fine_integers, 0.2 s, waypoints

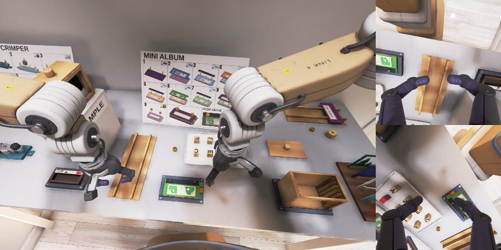R 308 -114 109, 2 2 -100, -65 76 0, 64, tips 0 -40 146, 0 40 146. L 298 202 96, 0 -1 -100, -8 100 -1, 32, tips 0 24 130, 0 -24 131. Base. Camera 94 -4 606, 63 -3 -77, -5 -100 0
30758,-11402,10950,-10889,29214,179,6367,0,-4045,14578,0,3982,14640,29821,20168,9618,1282,-31389,83,3183,0,2443,13024,0,-2400,13051,0,0,0

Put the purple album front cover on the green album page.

30193,-16448,13328,-5280,30917,87,6464,0,-4057,14575,0,4018,14642,29818,20181,9605,1280,-31394,78,3199,0,2473,13067,0,-2393,12996,-1,2,-1
